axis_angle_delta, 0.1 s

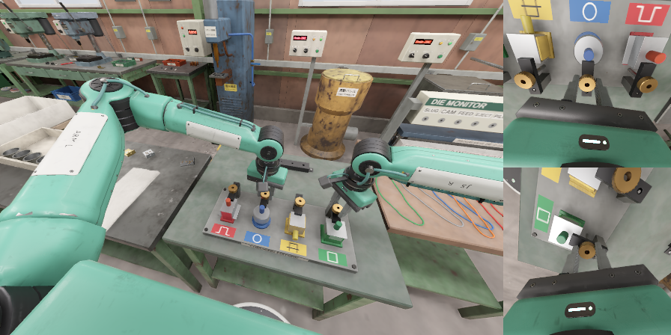R 484 -173 107, 0 0 -100, 82 57 0, 31. L 485 58 107, 0 0 -100, 14 99 0, 31. Base. Camera 136 19 562, 70 17 -69, 24 -97 0

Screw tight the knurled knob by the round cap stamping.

right position: 0.0 0.0 0.0; rotation: 0.00 0.02 -1.00 24.0; gripper: 2.7
left position: 0.0 0.0 0.0; rotation: 0.00 0.00 -1.00 26.6; gripper: 2.6
base: 0.0 0.0 0.0
